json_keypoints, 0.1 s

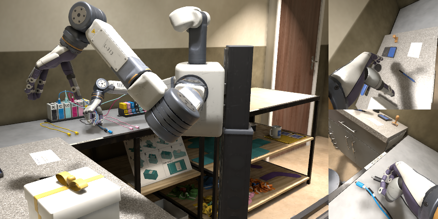R 547 -206 38, -27 15 -95, 49 87 0, 0, tips 17 37 106, 19 54 108, 6 45 64, -10 42 57, -22 42 52. L 420 460 315, 0 0 -100, -100 0 0, 96, tips 15 12 123, 21 -106 124, 4 -106 125, -13 -107 122, -28 -104 102. Base. Camera 38 1239 458, 11 -97 -22, -99 -12 0
{"right": {"points": [579.9, -224.2, 151.7, 542.3, -214.8, 37.8, 552.0, -197.3, 37.7], "thumb": [17.4, 36.6, 105.9], "index": [19.3, 53.7, 107.9], "middle": [6.3, 44.8, 64.0], "ring": [-10.4, 42.0, 56.9], "little": [-21.8, 41.7, 51.7]}, "left": {"points": [420.6, 460.2, 434.7, 362.5, 460.0, 314.8, 478.5, 460.2, 314.7], "thumb": [15.1, 12.0, 123.1], "index": [21.1, -105.7, 124.2], "middle": [4.0, -106.2, 125.3], "ring": [-12.5, -106.9, 121.6], "little": [-28.1, -104.4, 102.2]}, "base": [0.0, 0.0, 0.000]}

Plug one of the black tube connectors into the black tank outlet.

{"right": {"points": [580.8, -225.6, 176.3, 552.5, -221.0, 59.4, 562.7, -203.8, 59.3], "thumb": [17.8, 39.2, 104.4], "index": [19.9, 50.3, 106.2], "middle": [6.3, 44.8, 63.9], "ring": [-10.6, 42.2, 56.7], "little": [-21.3, 41.1, 52.3]}, "left": {"points": [420.6, 460.3, 434.7, 362.5, 460.2, 314.8, 478.5, 460.3, 314.7]}}
